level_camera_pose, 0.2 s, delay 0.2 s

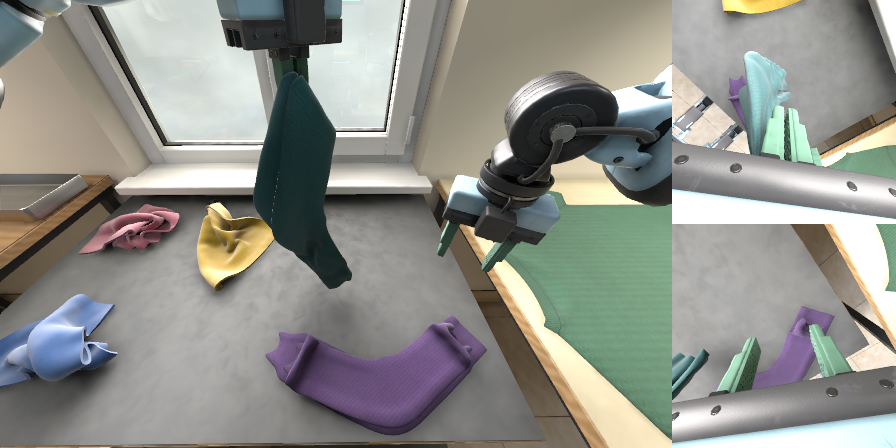R 207 281 229, 0 100 0, 89 0 -45, 56. L -51 95 300, -1 100 1, 76 0 65, 3. Base. Head 0 43. Camera 609, 0 68 73, 100 0 0
R552570307500600500589500455056 L487524325499600501576500565003 B500500500 E500500

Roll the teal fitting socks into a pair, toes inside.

R560570304 L504524329508599512568486572005
